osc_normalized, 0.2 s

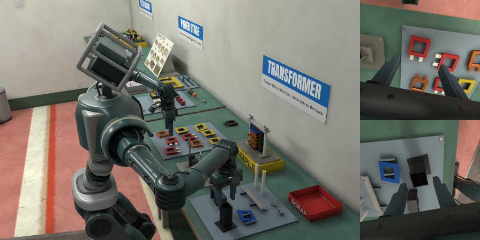R 355 -376 931, 0 0 -100, -99 -14 0, 48. L 339 222 934, 1 0 -100, 10 99 0, 73. Base. Camera -149 -1358 1776, 29 85 -43, 94 -34 -4

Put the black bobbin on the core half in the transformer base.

[0.003, -0.002, -0.071, 0.000, 0.000, 0.000, 0.13, 0.000, 0.000, 0.000, 0.000, 0.000, 0.000, -0.33, 0.000, 0.000, 0.000]
